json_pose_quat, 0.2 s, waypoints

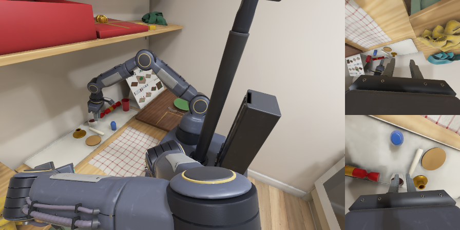R 624 -42 849, 14 4 -99, -35 93 -1, 18. L 345 374 1009, 58 -38 -72, 54 84 0, 40. Base. Camera -40 505 1472, 26 -77 -58, -91 -39 11
{"right": {"position": [0.624, -0.042, 0.849], "rotation": [0.072, -0.180, 0.981, 0.009], "gripper": 0.018}, "left": {"position": [0.345, 0.374, 1.009], "rotation": [0.358, 0.262, 0.890, -0.107], "gripper": 0.040}, "base": [0.000, 0.000, 0.000]}

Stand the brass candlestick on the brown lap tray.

{"right": {"position": [0.653, 0.007, 0.851], "rotation": [0.079, -0.192, 0.978, 0.015]}, "left": {"rotation": [0.359, 0.263, 0.889, -0.106]}}
